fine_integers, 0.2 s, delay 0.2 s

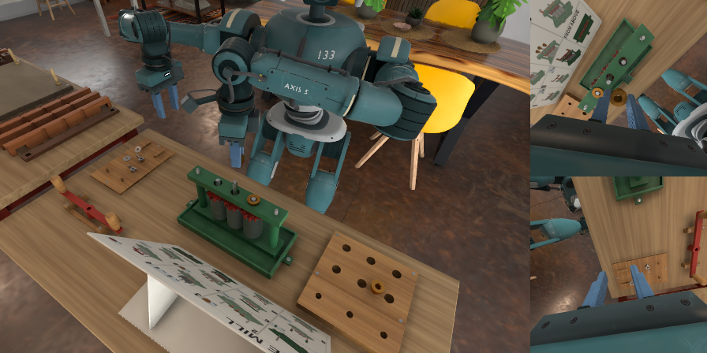R 310 -306 1027, 1 0 -100, 99 -16 1, 41. L 431 -34 1057, -1 0 -100, -96 -29 1, 28. Base. Camera 846 181 1475, -66 -24 -72, -38 92 5
31006,-30577,102732,23844,20384,127,4089,43125,-3419,105731,25237,-18630,-75,2818,0,0,0

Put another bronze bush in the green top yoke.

30999,-30571,102723,23847,20388,129,4089,43969,-6906,104607,25769,-17931,81,19,-9,-17,-1
